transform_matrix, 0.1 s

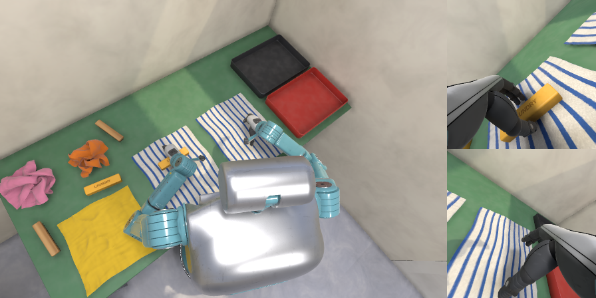R 449 -149 937, 0 0 -100, 100 0 0, 96, tips 15 -12 123, 21 106 124, 4 106 125. L 417 198 829, 8 3 -100, -89 -45 -9, 50, tips 15 -14 125, 21 -80 126, 4 -80 126. Base. Camera -17 192 1939, 36 -19 -91, -19 -97 13
right matrix: 0.000 1.000 -0.003 0.449 1.000 0.000 0.001 -0.149 0.001 -0.003 -1.000 0.937; gripper: 0.096; thumb: 0.015 -0.012 0.123; index: 0.021 0.106 0.124; middle: 0.004 0.106 0.125
left matrix: 0.455 -0.887 0.080 0.417 -0.890 -0.454 0.033 0.198 0.007 -0.086 -0.996 0.829; gripper: 0.050; thumb: 0.015 -0.014 0.125; index: 0.021 -0.080 0.126; middle: 0.004 -0.080 0.126
base: 0.000 0.000 0.000

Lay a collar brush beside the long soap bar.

left matrix: 0.455 -0.887 0.079 0.418 -0.890 -0.454 0.033 0.197 0.007 -0.086 -0.996 0.833; thumb: 0.015 -0.015 0.125; index: 0.021 -0.080 0.125
